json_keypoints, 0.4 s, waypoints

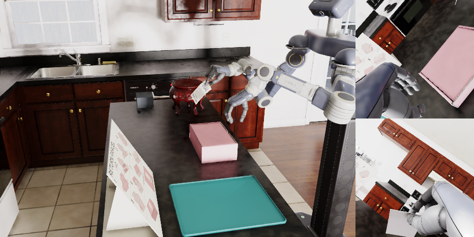R 595 -122 294, 71 20 -68, 66 18 73, 0, tips 16 42 124, 18 52 125, 6 45 63, -10 43 56, -22 42 51. L 541 174 217, -1 0 -100, -95 31 1, 26, tips 15 -26 125, 21 -67 126, 4 -67 125, -12 -68 122, -27 -70 109. Base. Camera 995 1434 750, -15 -92 -37, -99 16 -2
{"right": {"points": [510.2, -146.0, 375.5, 588.2, -123.8, 286.6, 601.4, -120.2, 301.2], "thumb": [16.4, 42.1, 123.5], "index": [18.0, 52.3, 125.0], "middle": [6.4, 45.1, 62.6], "ring": [-10.0, 43.0, 56.2], "little": [-22.0, 41.7, 50.7]}, "left": {"points": [543.0, 173.3, 337.0, 519.4, 180.9, 217.3, 563.3, 166.6, 216.7], "thumb": [14.9, -26.0, 124.6], "index": [21.2, -67.2, 125.6], "middle": [4.1, -67.0, 125.4], "ring": [-12.4, -68.0, 121.6], "little": [-27.4, -69.8, 109.0]}, "base": [0.0, 0.0, 0.000]}

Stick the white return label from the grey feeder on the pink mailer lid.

{"right": {"points": [504.4, -54.5, 309.3, 589.8, -21.2, 231.2, 600.8, -17.2, 247.5], "thumb": [19.9, 52.2, 120.1], "index": [19.3, 39.8, 119.5], "middle": [6.4, 44.4, 63.4], "ring": [-10.1, 43.2, 56.1], "little": [-21.6, 41.7, 50.6]}, "left": {"points": [601.1, 142.1, 289.2, 585.1, 157.3, 169.0, 618.4, 125.4, 169.4], "middle": [4.1, -67.1, 125.3], "ring": [-12.4, -67.9, 121.6], "little": [-27.5, -70.3, 108.9]}, "base": [0.0, 0.2, 0.000]}
